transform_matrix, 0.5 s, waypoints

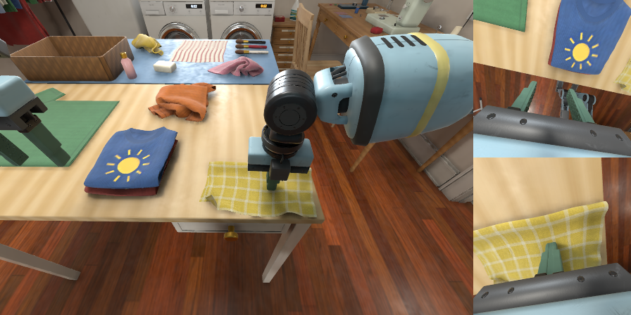R 474 -74 814, 1 -1 -100, -5 -100 1, 0. L 429 318 948, 0 0 -100, 0 -100 0, 60. Base. Camera 232 1 1172, 67 1 -74, 2 -100 0
right matrix: 0.998 -0.055 0.006 0.474 -0.055 -0.998 -0.013 -0.074 0.007 0.012 -1.000 0.814; gripper: 0.000
left matrix: 1.000 -0.001 -0.004 0.429 -0.001 -1.000 0.001 0.318 -0.004 -0.001 -1.000 0.948; gripper: 0.060
base: 0.000 0.000 0.000

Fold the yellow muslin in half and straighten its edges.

right matrix: 0.998 -0.055 0.005 0.473 -0.055 -0.998 -0.014 -0.092 0.006 0.014 -1.000 0.813
left matrix: 1.000 -0.001 -0.005 0.429 -0.001 -1.000 0.001 0.318 -0.005 -0.001 -1.000 0.948
